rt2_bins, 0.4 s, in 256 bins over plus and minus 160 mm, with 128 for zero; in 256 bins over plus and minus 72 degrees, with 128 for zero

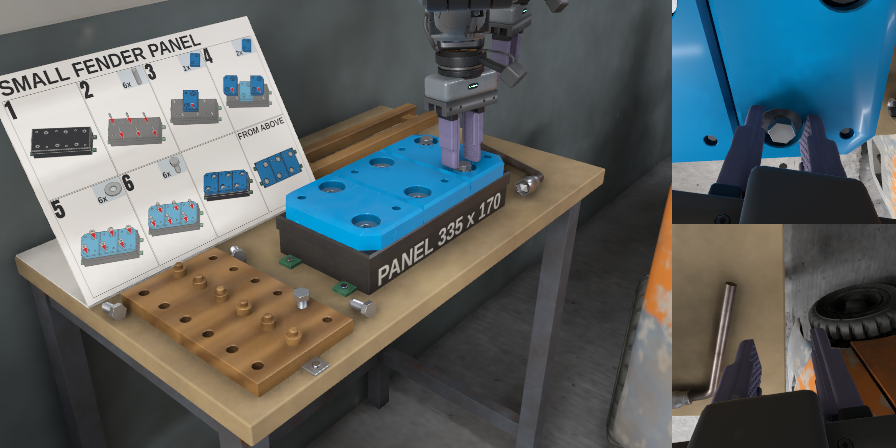R 289 -321 112, 0 0 -100, 17 -99 0, 40. L 172 -14 80, -9 1 -100, -26 -96 2, 30. Base. Camera -362 831 511, 60 -64 -48, -74 -68 -1

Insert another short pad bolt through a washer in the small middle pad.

0 128 128 128 128 128 128 147 122 156 142 128 126 131 152 128 128 128
